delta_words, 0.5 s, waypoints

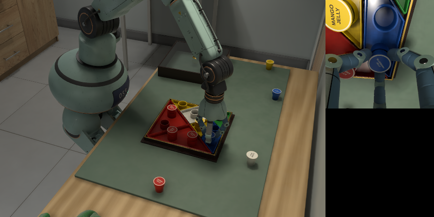R 159 801 940, 0 100 0, 70 0 -72, 28, tips 0 -22 146, 18 11 146, -19 11 146. Base. Camera 857, 0 59 81, 100 0 0

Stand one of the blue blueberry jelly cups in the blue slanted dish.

R left 1 up 14 tipnear 1 open 18t500491501i508505500m492504500 B500500500
